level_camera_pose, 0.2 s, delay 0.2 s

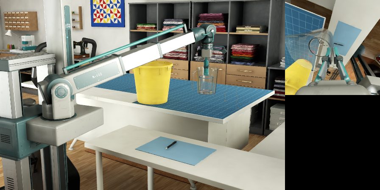R 345 315 1904, 2 100 7, -27 8 -96, 5. Base. Camera 747, 0 22 97, 100 1 0
R586579726502600507473508404005 B500500500

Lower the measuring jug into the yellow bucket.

R572566749502600509473509404000
